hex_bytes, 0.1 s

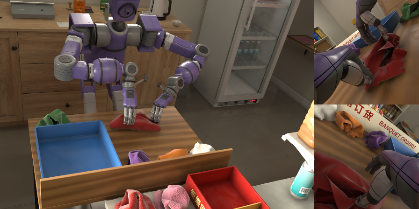R 8 864 1270, 0 100 0, 16 0 -99, 70, tips 15 4 124, 21 89 125, 4 89 126, -12 90 121. L 126 898 1336, -17 93 -34, 41 38 83, 0, tips 13 -41 125, 21 -51 126, 3 -48 126, -12 -47 121. Base. Camera 927, 8 52 85, 99 -16 0

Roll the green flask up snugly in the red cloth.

80A80283580080080044C800800800800800800800800800800800800800800800800800800FFF800800800800800800800800800800800800800800800
